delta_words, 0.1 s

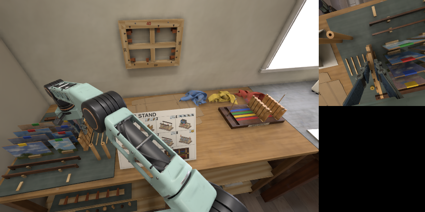R -425 608 470, 0 100 0, -99 -1 -17, 15. Base. Camera 745, 0 67 75, 100 0 0

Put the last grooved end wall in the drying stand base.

R right 19 up 38 away 17 tipaway 0 close 7 B500500500
